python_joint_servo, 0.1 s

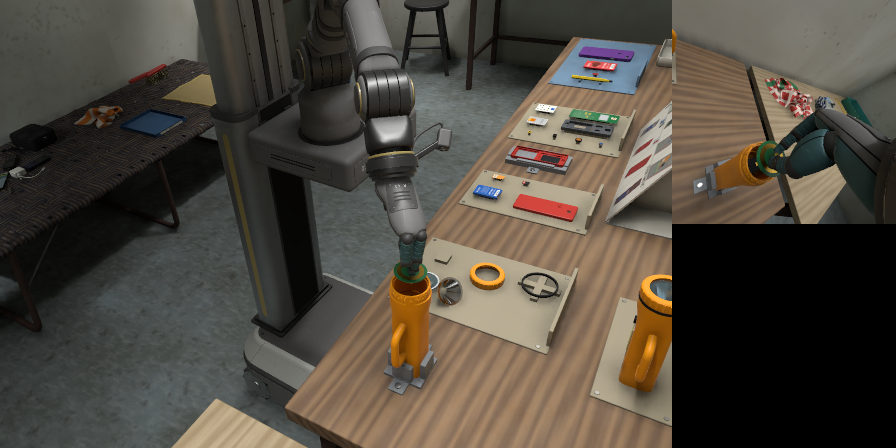R joints 36 36 -10 74 3 34 5, 490 -403 985, -1 1 -100, 65 -76 -1, 1, tips 13 29 104, 14 47 106, 5 38 53. Torso joints 535. Camera 766 -883 1460, -51 63 -59, 81 58 -8
arm.servo_j([0.632, 0.634, -0.180, 1.291, 0.055, 0.590, 0.090])
arm.gripper.move(0.001)
arm.move_thumb(0.013, 0.029, 0.104)
arm.move_index(0.014, 0.047, 0.106)
arm.move_middle(0.005, 0.038, 0.053)
torso.move(0.535)

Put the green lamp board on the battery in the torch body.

arm.servo_j([0.623, 0.629, -0.188, 1.304, 0.049, 0.577, 0.103])
arm.move_thumb(0.014, 0.040, 0.100)
arm.move_index(0.015, 0.035, 0.101)
